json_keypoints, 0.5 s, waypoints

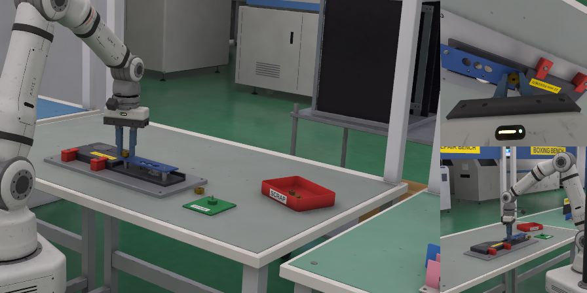R 469 201 70, 0 0 -100, -66 75 0, 23. Camera -448 -1467 592, 57 78 -25, 81 -58 5
{"arm": {"points": [468.8, 200.4, 189.9, 483.3, 184.5, 69.9, 454.7, 216.8, 69.9]}}

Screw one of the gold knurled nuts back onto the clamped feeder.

{"arm": {"points": [470.3, 201.9, 188.6, 465.6, 191.1, 68.8, 473.9, 209.3, 68.5]}}
